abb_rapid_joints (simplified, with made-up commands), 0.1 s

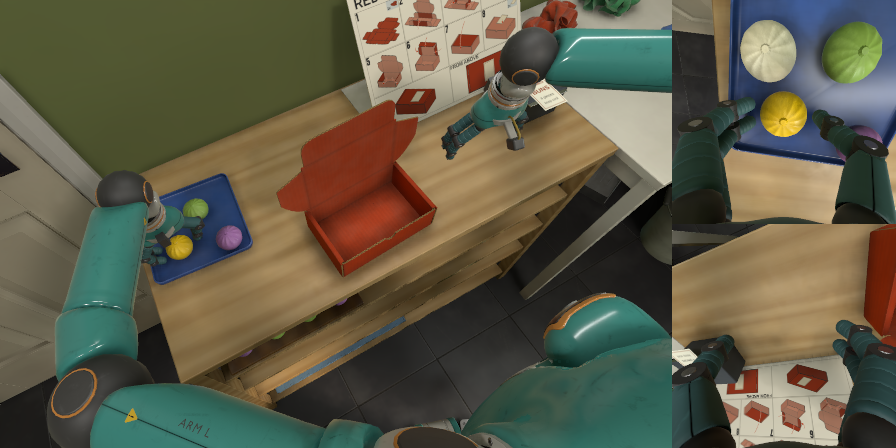R joints 102 31 -82 76 82 -80 -30, 563 -14 929, 22 -5 -97, -14 99 -9, 112, tips 0 -65 146, 12 64 147, -12 64 146. L joints 39 78 -32 69 -101 72 -68, 473 602 826, 14 8 -99, 42 -91 -1, 63, tips 0 41 146, 12 -39 147, -12 -40 147. Torso joints 469. Base. Camera 88 290 1531, 48 -1 -88, -12 -99 -5
T_ROB_R: MoveAbsJ [101.6,30.6,-82.5,76.3,82.0,-79.9,-30.3], v10, fine, tool0;
T_ROB_R: g_MoveTo 112.0;
T_ROB_R: Set_thumb [0.0,-65.3,145.5];
T_ROB_R: Set_index [11.5,63.8,146.7];
T_ROB_R: Set_middle [-11.5,63.7,146.5];
T_ROB_L: MoveAbsJ [39.1,77.8,-32.2,68.9,-101.0,72.5,-67.6], v10, fine, tool0;
T_ROB_L: g_MoveTo 63.2;
T_ROB_L: Set_thumb [0.0,40.8,145.7];
T_ROB_L: Set_index [11.5,-39.2,147.0];
T_ROB_L: Set_middle [-11.5,-39.9,146.8];
Set_torso [468.8];
Set_base [0.0,0.0,0.0];

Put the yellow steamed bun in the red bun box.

T_ROB_R: MoveAbsJ [101.5,30.5,-82.5,76.1,82.0,-79.9,-30.4], v10, fine, tool0;
T_ROB_R: g_MoveTo 112.3;
T_ROB_R: Set_thumb [0.0,-65.3,146.1];
T_ROB_R: Set_index [11.5,64.2,146.6];
T_ROB_R: Set_middle [-11.5,63.8,146.4];
T_ROB_L: MoveAbsJ [39.0,77.1,-32.5,68.3,-101.4,71.8,-67.8], v50, fine, tool0;
T_ROB_L: g_MoveTo 63.8;
T_ROB_L: Set_thumb [0.0,41.1,145.7];
T_ROB_L: Set_index [11.5,-39.6,147.0];
T_ROB_L: Set_middle [-11.5,-40.2,146.8];
Set_base [-0.2,-0.1,0.0];
